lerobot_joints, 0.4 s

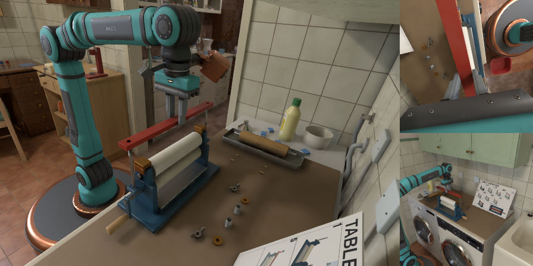R joints 29 -6 90 0 95 -90, 524 -253 261, 0 0 -100, -87 49 0, 28. Base. Camera 626 -764 510, -6 87 -49, 99 10 7
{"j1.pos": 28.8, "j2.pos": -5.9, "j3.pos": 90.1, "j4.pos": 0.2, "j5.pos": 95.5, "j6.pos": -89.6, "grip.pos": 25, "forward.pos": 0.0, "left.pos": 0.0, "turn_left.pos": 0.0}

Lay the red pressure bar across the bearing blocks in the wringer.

{"j1.pos": 28.8, "j2.pos": -6.2, "j3.pos": 91.9, "j4.pos": 0.2, "j5.pos": 94.0, "j6.pos": -89.6, "grip.pos": 0, "forward.pos": 0.0, "left.pos": 0.1, "turn_left.pos": 0.0}
